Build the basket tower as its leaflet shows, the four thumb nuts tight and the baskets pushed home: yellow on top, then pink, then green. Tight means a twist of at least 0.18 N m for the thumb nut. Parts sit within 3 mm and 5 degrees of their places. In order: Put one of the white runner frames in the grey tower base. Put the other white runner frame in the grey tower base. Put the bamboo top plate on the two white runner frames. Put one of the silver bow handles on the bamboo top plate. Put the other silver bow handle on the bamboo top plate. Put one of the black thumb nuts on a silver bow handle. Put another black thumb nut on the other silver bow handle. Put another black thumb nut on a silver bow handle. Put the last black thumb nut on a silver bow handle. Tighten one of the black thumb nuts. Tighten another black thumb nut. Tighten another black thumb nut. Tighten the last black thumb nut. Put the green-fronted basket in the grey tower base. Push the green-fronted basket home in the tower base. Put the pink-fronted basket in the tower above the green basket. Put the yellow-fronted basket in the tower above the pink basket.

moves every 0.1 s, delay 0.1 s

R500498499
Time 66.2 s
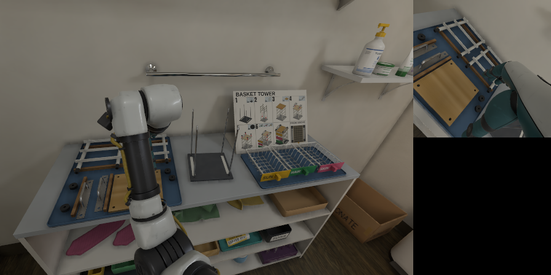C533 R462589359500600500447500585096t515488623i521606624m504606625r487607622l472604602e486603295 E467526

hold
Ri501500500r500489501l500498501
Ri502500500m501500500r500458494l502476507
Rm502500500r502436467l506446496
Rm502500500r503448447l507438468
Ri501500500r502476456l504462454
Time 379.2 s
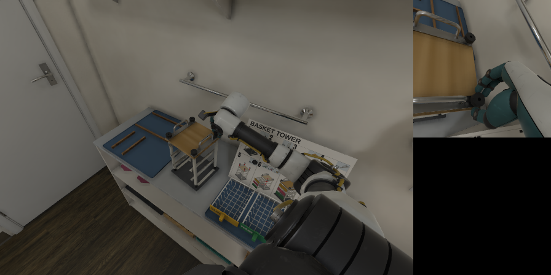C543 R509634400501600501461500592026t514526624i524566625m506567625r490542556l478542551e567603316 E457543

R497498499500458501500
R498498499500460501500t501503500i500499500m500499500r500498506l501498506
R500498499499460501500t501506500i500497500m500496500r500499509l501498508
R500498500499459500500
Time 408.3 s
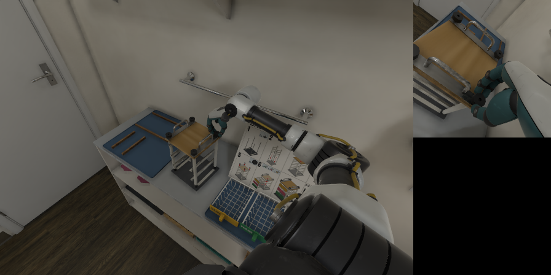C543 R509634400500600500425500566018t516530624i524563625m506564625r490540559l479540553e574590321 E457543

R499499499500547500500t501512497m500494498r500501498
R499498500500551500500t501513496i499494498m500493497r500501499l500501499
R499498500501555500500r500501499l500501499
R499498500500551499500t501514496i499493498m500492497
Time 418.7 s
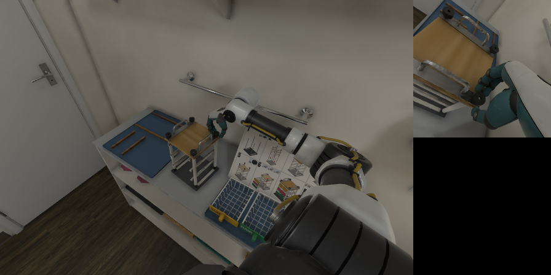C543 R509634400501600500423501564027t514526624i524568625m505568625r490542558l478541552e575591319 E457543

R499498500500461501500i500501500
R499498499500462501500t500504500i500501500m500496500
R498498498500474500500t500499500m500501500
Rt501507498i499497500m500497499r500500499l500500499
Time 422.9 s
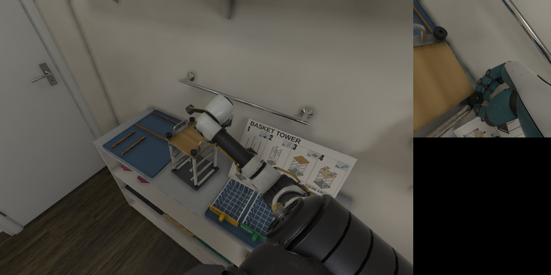C543 R509634400500600501518499598014t512533623i524565624m506559624r490543556l478542551e549615314 E457543

Rt501496500i500504500m500505500
Rt501497500i500504500
Rt501498500i500501500m500503500
Ri500497500
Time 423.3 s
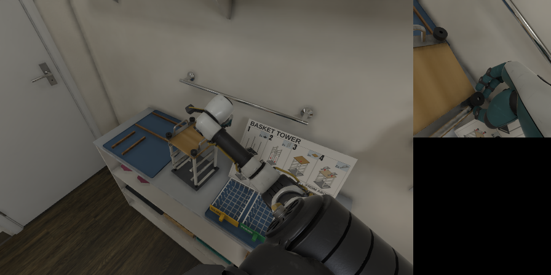C543 R509634400500600501519499598023t512529624i524570624m506564624r490543556l478542551e549616314 E457543

Ri500496500
hold
Rt501498500i500499500m500501500r500499501l500499501
Rt501497500i500501500m500502501r500499502
hold
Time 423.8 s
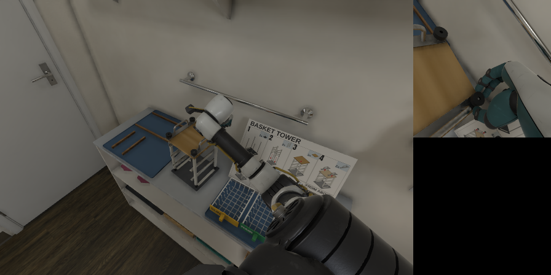C543 R509634400500600500519500598023t512528624i524566624m506565624r490543556l478542551e549616314 E457543

Rr500500502l501500501
Rt501500501r500498503l501499504
Rt502500501i500501501m501502501r500498504
Rr500499503l500499502
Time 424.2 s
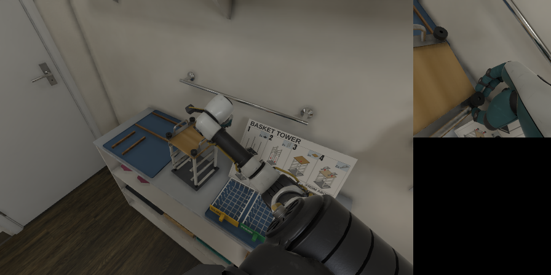C543 R509634400500600500519500598027t513525624i524567625m506567624r490541560l478541554e549616314 E457543

Rr500500502l501498503
R499496499r500500502
R499492500t500499500r500500502l501499504
R498487500r500500502l500500502
R498482500r500500502
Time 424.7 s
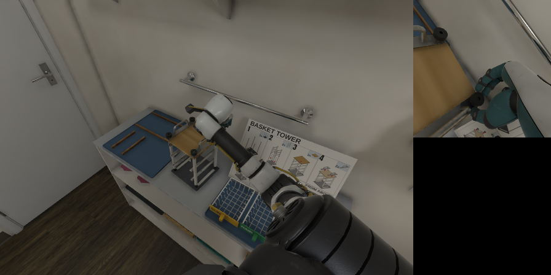C543 R509633400500600500519500598028t515525624i524568625m507568625r490540563l479538558e549615314 E457543

R499480499r500500502
R500483499
R500487498
hold
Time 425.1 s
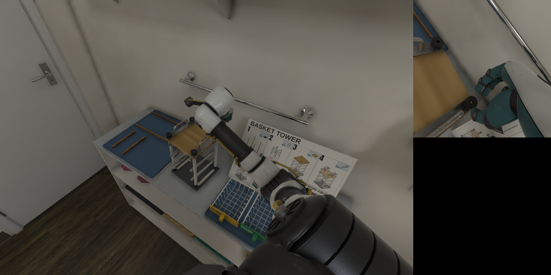C543 R509627400500600500519500598029t515525624i524568625m507568625r490540566l479539559e549613317 E457543

R499496499
hold
hold
R499498500499498500500i499501500m500501500
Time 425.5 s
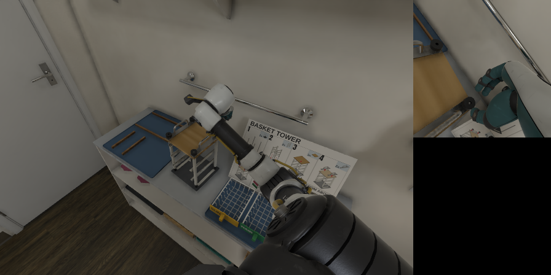C543 R509625400500600500519500598029t515525624i524568625m507568625r490540566l479539559e548613318 E457543

R498497501499494500500
R496494503498488499500
R495492505497483499500
R494490506496479499500
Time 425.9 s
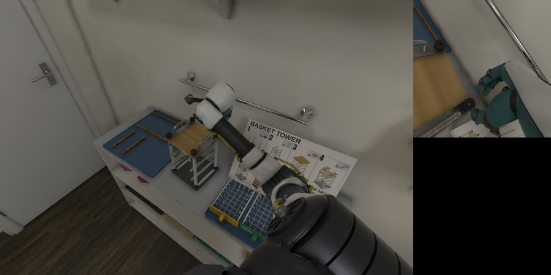C543 R508624401501600499510501599030t515525624i523569625m507569625r490540566l479539559e550611319 E457543

R494490507496476498500
R494489507496474499500
R495489507497473500500
R497489506498473500500
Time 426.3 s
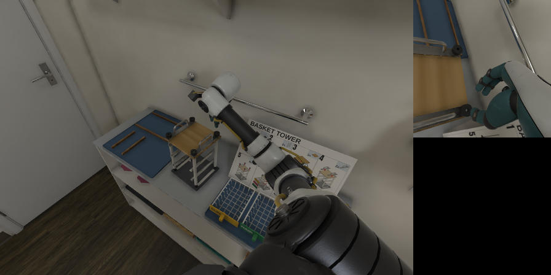C543 R506621404505600493477508597030t515525624i523569625m507569625r490540566l479539559e552605323 E457543

R498490505499474501500
R499490505499475502500
R501491504500476502500
R501492504500478502500
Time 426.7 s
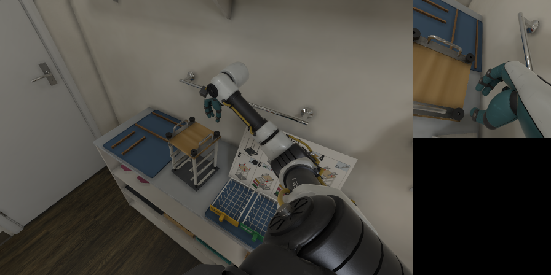C543 R505618406507600493443510582030t515525624i523569625m507569625r490540566l479539559e555598327 E457543

R501495502500482502500
R501496501500487502500
R501497500500492502500
R500497499500496501500
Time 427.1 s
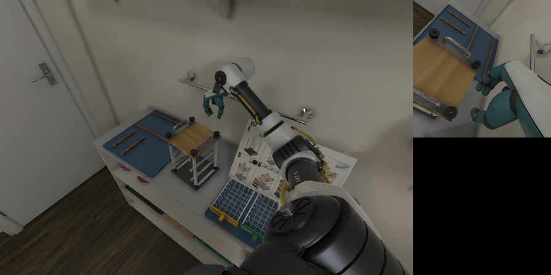C543 R506616408506600494423508564030t515525624i523569625m507569625r490540566l479539559e556594329 E457543

hold
R500498499
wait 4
R500499498
hold
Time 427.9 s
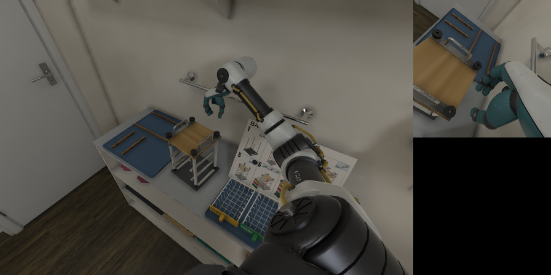C543 R506616408505600494421507561030t515525624i523569625m507569625r490540566l479539559e556593330 E457543

hold
hold
B502501500
B509504498
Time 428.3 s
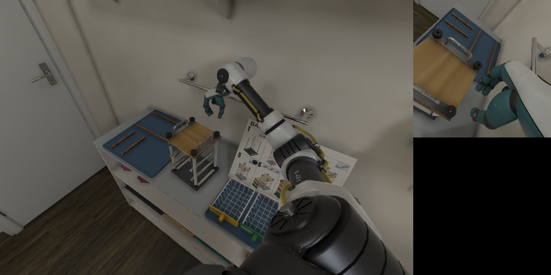C543 R506616408505600494421507561030t515525624i523569625m507569625r490540566l479539559e556593330 E457543

B519507496
B528511495
B535514494
B540516493
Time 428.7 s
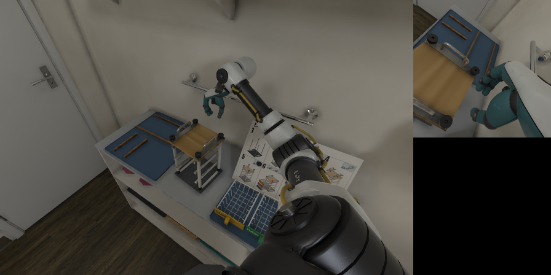C543 R505616408505600495421507561030t515525624i523569625m507569625r490540566l479539559e555594330 E457543

B543517492
B542517491
B539516492
B533513494
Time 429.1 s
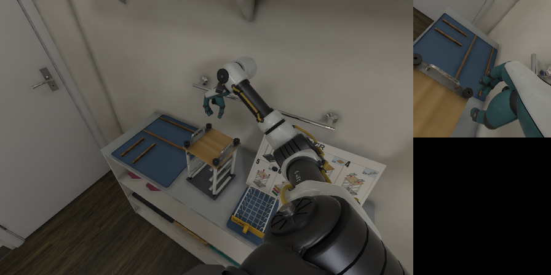C543 R507616408505600494421508561030t515525624i523569625m507569625r490540566l479539559e558593328 E457543

B527510495
B517507497
B507503499
hold
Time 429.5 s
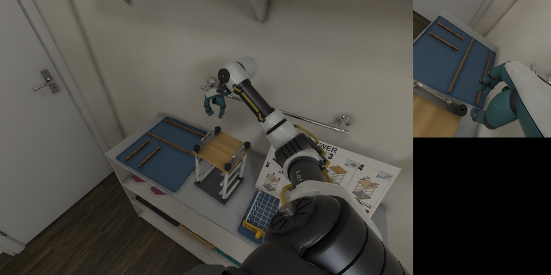C543 R507616408505600494421508561030t515525624i523569625m507569625r490540566l479539559e559593328 E457543

hold
hold
hold
hold
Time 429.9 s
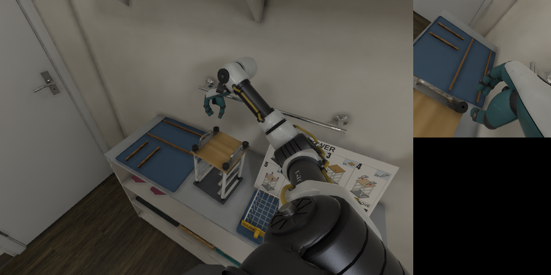C543 R506616408505600494421507561030t515525624i523569625m507569625r490540566l479539559e555593330 E457543

hold
hold
R501498498
hold
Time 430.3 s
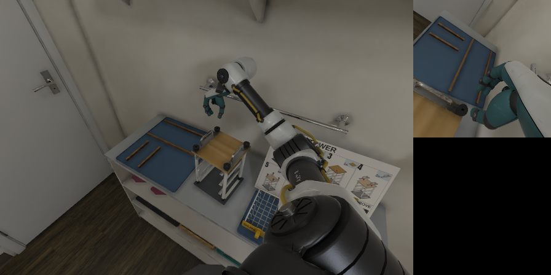C543 R506616408505600494421507561030t515525624i523569625m507569625r490540566l479539559e556593330 E457543

hold
R500500498500498500500
R500502498500495500500
R500505497500491501500
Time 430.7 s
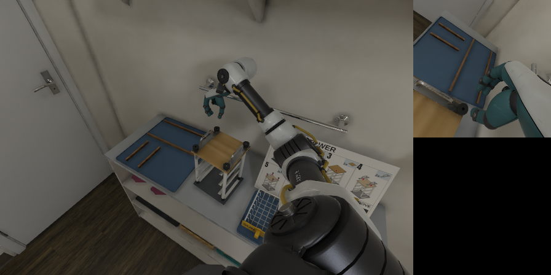C543 R506616408505600494420507560030t515525624i523569625m507569625r490540566l479539559e556593330 E457543

R501507497500487501500
R502509496500483501500
R503511496501480502500
R503512496501479502500
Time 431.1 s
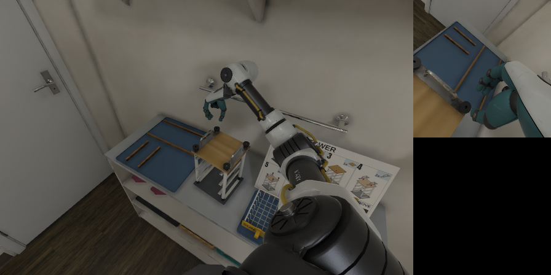C543 R507620407505600495410506542030t515525624i523569625m507569625r490540566l479539559e556593330 E457543

R504511496502480502500
R503509496502482503500
R503507496502485503500
R502504496501489502500
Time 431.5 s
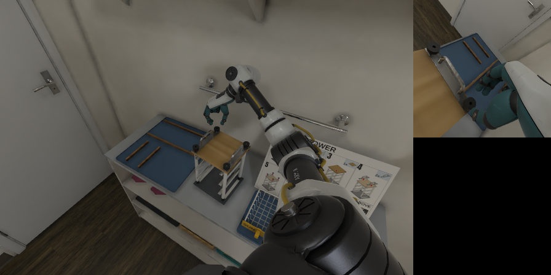C543 R508625406502600499401502517030t515525624i523569625m507569625r490540566l479539559e554592331 E457543

R501502497501493501500
hold
R500499498500499500500
R500498498
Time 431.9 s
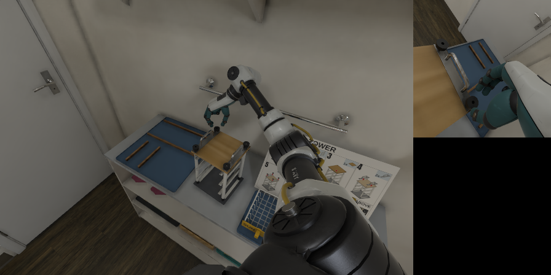C543 R509627406500600500400500508030t515525624i523569625m507569625r490540566l479539559e553592331 E457543

hold
hold
R500501498
R500505498
R500510498
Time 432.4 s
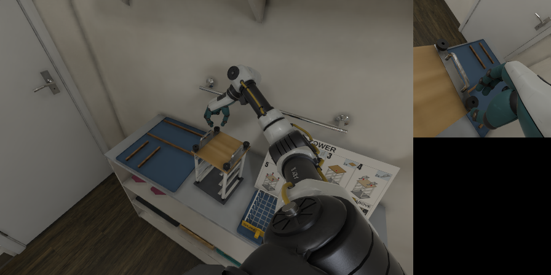C543 R509627406500600500400500508030t515525624i523569625m507569625r490540566l479539559e553592331 E457543

R500512499
R500510499
R499507498
hold
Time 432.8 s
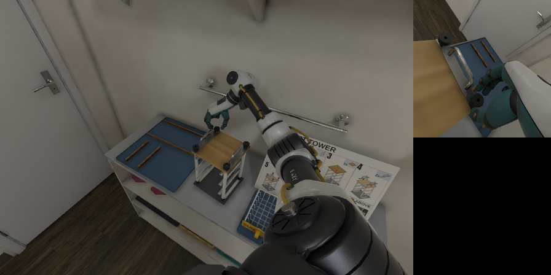C543 R509632406500600500400500508030t515525624i523569625m507569625r490540566l479539559e552594331 E457543

hold
R500498498
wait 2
R501498499t500506500i500495500m500495500
R501499499
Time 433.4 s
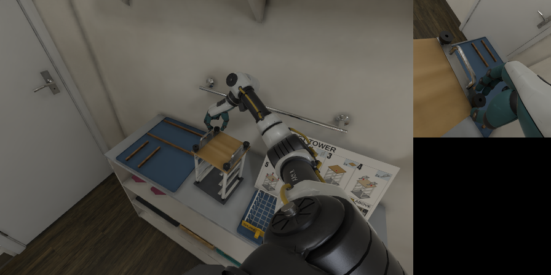C543 R509633406500600500400500508030t515525624i523569625m507569625r490540566l479539559e552594331 E457543

Ri500495500m500495500
R500498499500503500500t500501500i500499500m500499500
R500498499501518500500t501506498i500497499m500498499r500500499
R501499499501534500500t501511497i500495498m499496498r500500497l501501498
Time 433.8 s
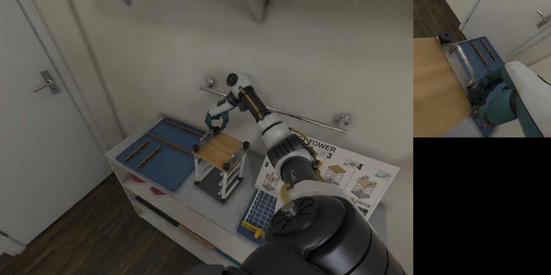C543 R509633406500600500400500509021t515529625i523565626m507564626r490540566l479539559e552594330 E457543

R501498497500542500500t501512496i499494498m499495498
R499497497500542501500t502512497r500500497l501501497
R498498498501542501500i499492498m500495498r500500497
R498498498501544500500t503512497m500494498l500500498
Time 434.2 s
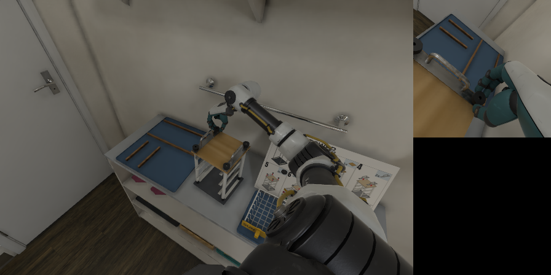C543 R509633406501600499418501558018t514532624i524565625m506564625r490540563l479540557e566595323 E457543

R498498499500546500500i499492498r500500497l500500498
R498498499500549500500l500500498
R498498500500553500500
R498497499500548499500t502508498i499495499m500497499
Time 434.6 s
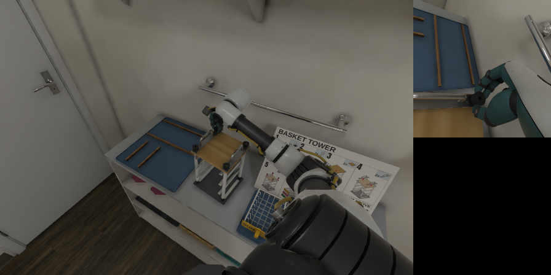C543 R509634406500600500469500595017t514531624i524564625m506563625r490540560l479540554e561604318 E457543

R498497499500527499500t500502500i500499500m500500499r500500501l500500501
R499498500500501499500t500499500i500502500m500502500
R500498500500472499500t501497500i500504500m500504500
R501498499500453499500
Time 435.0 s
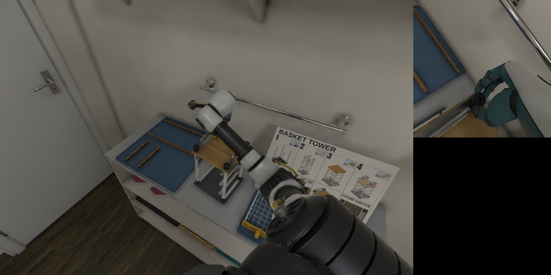C543 R510633406500600500509500600020t513529625i524564625m506563624r490540560l478540554e549613317 E457543

R501498499500448500500i500502500
R500498499499451501500t500499500
R499498499500454501500t500498500m500501500r500500502l500500502
R498497499500456501500t501498500i500501500r500501503l500500503
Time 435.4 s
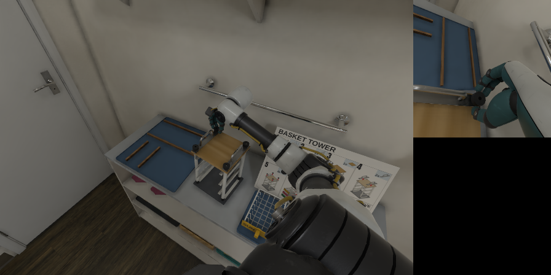C543 R509634406501600500445501584025t514527624i524568625m506567625r490540560l478540555e565599320 E457543

R499497499500457500500t501505500i500495500m500496500r500500505l501499505
R500498500500457500500t501505500
R499498500500457501500i500495500
R499498498500467501500t500501500i499498499m501500500
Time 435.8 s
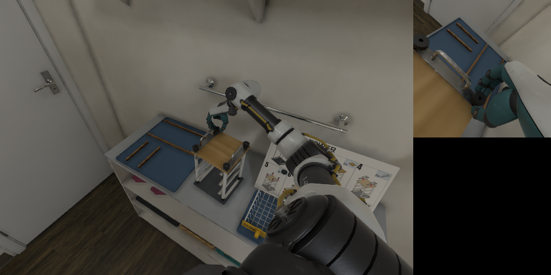C543 R509633407501600500407501537021t515529624i524566626m506565625r490540565l479539559e561595326 E457543

R498498497500483500500t500506498i499496498m500499499r500500499l500501499
Rt501513496i499495498m500496498r500500497l500500497
R500498498500501500500t501515496i499494499m500495498l501500497
R500498498500512500500r500500497l501500497
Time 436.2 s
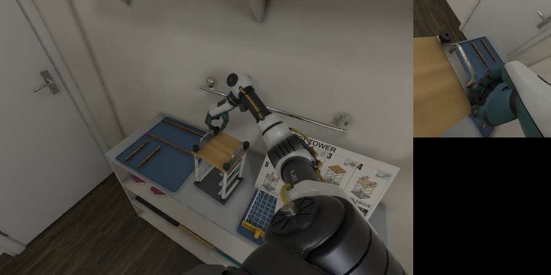C543 R509633406500600500400500507019t515530624i524564625m506564625r490540565l479539559e552594330 E457543

R500498499500528499500m500495498r500500497l501501497
R500498499500539499500i499494498
R500498498501543501500r500500497l500500498
R499498498501543501500t501513496r500500497l500500498
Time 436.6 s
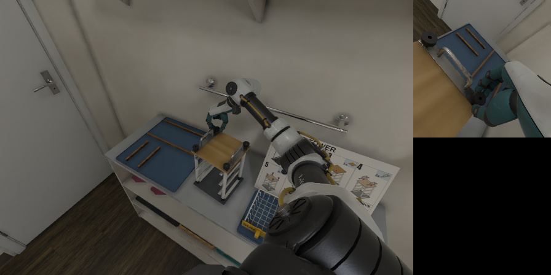C543 R509633406501600499408501539018t515531624i524564625m506564625r490540561l479540555e561595326 E457543

R499498499500543501500
R499498500500545500500
R499498500500548500500t501513496m500494498r500501498l500501498
R499498500500552500500
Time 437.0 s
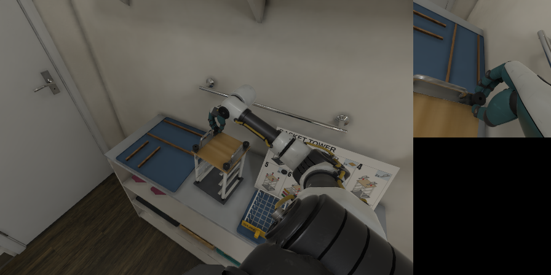C543 R509634406500600500447500585018t515531624i524564625m506564625r490540558l479540553e566599320 E457543

R499498500500553499500t501511497i499495499m500495499
R499498500500536499500t500504499i500498500m500498500r500500501l500500501
R499498500500513499500t500499500i500501500m500501500r500499501
R501498500500482499500t501498500i500504500m500503500
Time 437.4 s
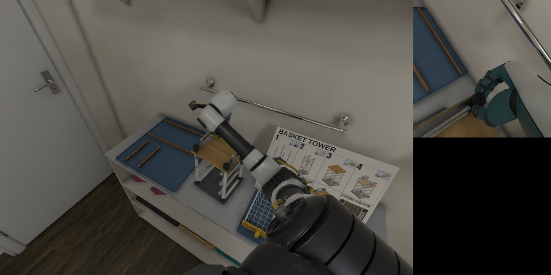C543 R509633406499600500510500600019t514530624i524563625m507564625r491541557l479541552e549613318 E457543

R501498499500459499500t501498500i500505500m500504500l500499501
R501498498500449500500i500503500m500502500
R500498498499450501500
R499498498499453501500t500499500r500500503l501500502
